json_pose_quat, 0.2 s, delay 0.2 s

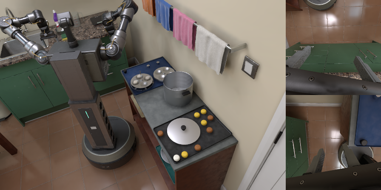R 463 -208 206, 9 -12 -99, -79 -61 0, 46. L 416 372 306, -1 0 -100, -16 99 0, 110. Base. Camera -1206 -620 1184, 71 11 -69, 4 -99 -12
{"right": {"position": [0.463, -0.208, 0.206], "rotation": [0.035, 0.896, -0.438, 0.069], "gripper": 0.046}, "left": {"position": [0.416, 0.372, 0.306], "rotation": [0.004, 0.082, -0.997, 0.002], "gripper": 0.110}, "base": [0.000, 0.000, 0.000]}

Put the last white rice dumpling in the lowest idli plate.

{"right": {"position": [0.460, -0.208, 0.208], "rotation": [0.034, 0.896, -0.438, 0.071]}, "left": {"position": [0.412, 0.372, 0.308], "rotation": [0.001, 0.082, -0.997, 0.002]}, "base": [0.010, 0.000, -0.017]}
